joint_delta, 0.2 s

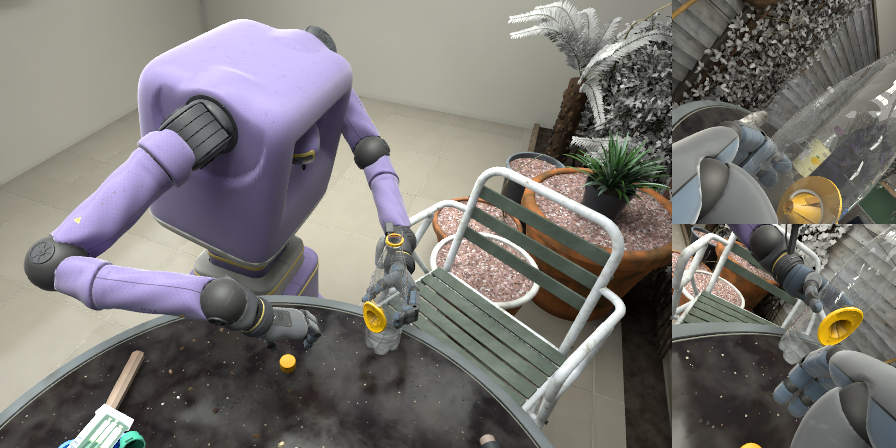R joints -35 61 36 125 87 -56 -27, 364 -401 787, -2 7 -100, 79 61 3, 47, tips 17 9 105, 26 71 106, 7 71 106. L joints 57 -15 -70 50 143 -14 -19, 504 -289 831, -35 -93 -7, -93 36 -1, 58, tips 17 -5 106, 26 -79 107, 7 -79 107. Torso joints 232. Camera 651 -874 1515, -30 72 -63, 92 40 2

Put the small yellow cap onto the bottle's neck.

R472509515520470507494499t500500500i500500501m500500501 L502501498503500503503485t502475498i500520498m500510500 T499
